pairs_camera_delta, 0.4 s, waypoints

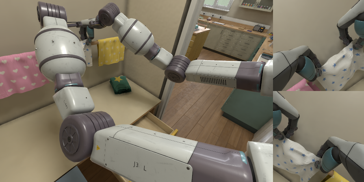R -305 -304 825, -35 61 71, -71 -67 22, 7, tips 22 45 152, 30 72 154, 6 73 153. L -427 -233 709, -31 59 75, 60 73 -33, 3, tips 22 -50 151, 30 -73 153, 6 -74 153. Base. Camera 1526, 12 -78 -61

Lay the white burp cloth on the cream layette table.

R: position x=+0 y=+0 z=+1 rotation rx=+0.0 ry=+0.1 rz=-0.1 grip=-7 thumb thumb_x=+0 thumb_y=+7 thumb_z=-2 index index_x=+0 index_y=-5 index_z=-1 middle middle_x=+0 middle_y=-2 middle_z=+0 | L: position x=+1 y=-1 z=-1 rotation rx=-0.1 ry=+0.0 rz=+0.0 grip=-3 thumb thumb_x=+0 thumb_y=-3 thumb_z=-1 index index_x=+0 index_y=+3 index_z=-1 middle middle_x=+0 middle_y=+1 middle_z=+0 | base forward=+0 left=+0 turn_left=+0.0
